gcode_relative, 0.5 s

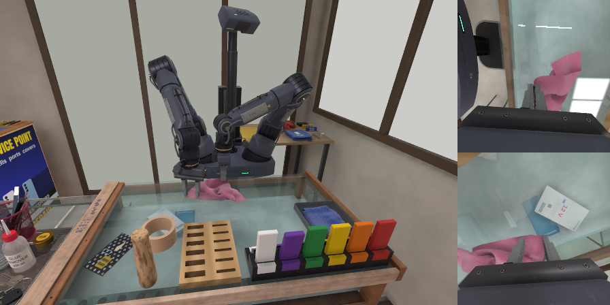R 433 -188 936, 0 0 -100, -27 -96 0, 37. L 371 -63 967, 0 0 -100, 100 0 0, 2. Base. Camera 1122 -107 1405, -91 8 -40, 8 100 2

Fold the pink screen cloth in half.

T1 G91 G1 X0.4 Y0.5 Z-2.0
T2 G91 G1 X0.0 Y0.0 Z0.0 A0.0 B0.0 C0.0 S4.2
